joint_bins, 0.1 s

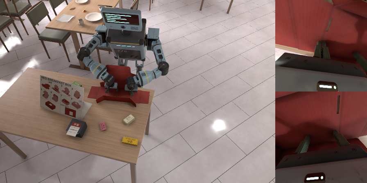R joints 129 17 -121 88 114 -69 -120, 480 -85 17, -24 -1 -97, 3 -100 1, 79. L joints 108 25 -91 88 92 -90 -115, 490 101 19, -23 -1 -97, 3 -100 0, 3. Torso joints 371. Base. Camera 1657 312 1410, -65 -9 -76, -13 99 0

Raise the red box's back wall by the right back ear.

128 128 128 128 128 128 128 185 128 128 128 128 128 128 128 6 128 128 128 128
